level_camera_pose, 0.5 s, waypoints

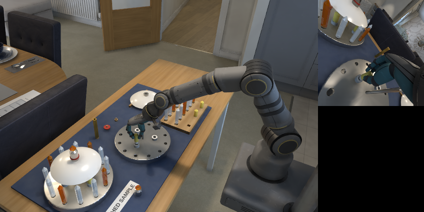R -63 696 751, 0 100 0, -98 0 22, 11, tips 13 27 104, 20 49 105, 5 52 105. Base. Camera 1607, 2 59 81, 100 -4 0
R484674438500600500402500522011t500500500i500500500m500500500 B500500500

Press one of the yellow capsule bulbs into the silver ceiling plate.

R484677438500600500402500522000t500509498i500498499m500494498
